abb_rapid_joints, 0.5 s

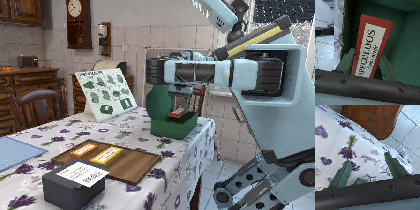R joints 111 81 -76 114 -89 96 -87, 423 -433 151, -1 -1 -100, -86 -52 1, 75. L joints 118 -4 -92 101 -92 88 1, 350 -106 109, 0 0 -100, 97 -24 0, 55. Torso joints 370. Base. Camera 246 968 394, 19 -95 -24, -98 -21 3
T_ROB_R: MoveAbsJ [110.6,80.6,-75.7,114.5,-89.5,96.2,-87.4], vmax, fine, tool0;
T_ROB_R: g_MoveTo 75.2;
T_ROB_L: MoveAbsJ [118.2,-4.1,-91.9,100.9,-92.0,88.5,1.1], vmax, fine, tool0;
T_ROB_L: g_MoveTo 55.0;
Set_torso [369.7];
Set_base [0.0,0.0,0.0];

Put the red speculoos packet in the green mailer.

T_ROB_L: MoveAbsJ [111.6,-4.2,-98.8,98.1,-98.9,82.9,-0.9], vmax, fine, tool0;
T_ROB_L: g_MoveTo 51.3;
Set_base [-0.2,-0.1,0.0];
